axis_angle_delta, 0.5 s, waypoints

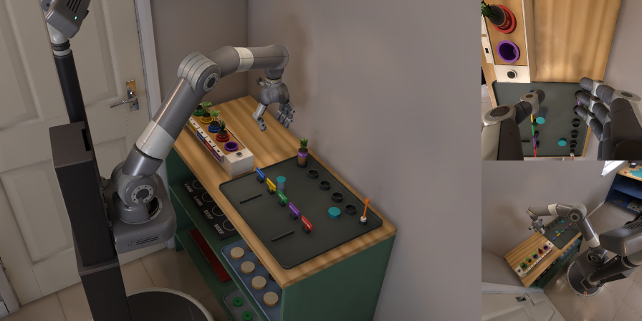R 635 259 188, 3 1 -100, 99 16 3, 62, tips 0 -44 176, 30 41 178, 0 42 178, -30 42 178. Base. Camera -47 -1231 1309, 27 73 -62, 94 -35 0

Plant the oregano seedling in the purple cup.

position: 10.6 -7.5 -1.7; rotation: -0.77 0.55 -0.33 0.1; gripper: 6.3; thumb: 0.0 0.0 0.0; index: 0.0 0.0 0.0; middle: 0.0 0.0 0.0; ring: 0.0 -0.1 0.0
base: 0.0 0.0 0.0
